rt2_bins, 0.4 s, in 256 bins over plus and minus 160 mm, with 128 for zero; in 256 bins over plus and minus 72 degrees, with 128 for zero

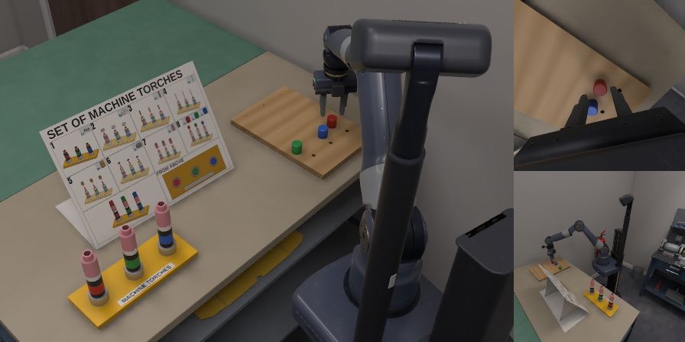R 566 -254 73, 0 0 -100, -46 -89 0, 42. Base. Camera -514 693 1147, 62 -40 -67, -54 -84 0

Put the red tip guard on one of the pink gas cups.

0 128 126 126 128 128 128 157 128 128 128
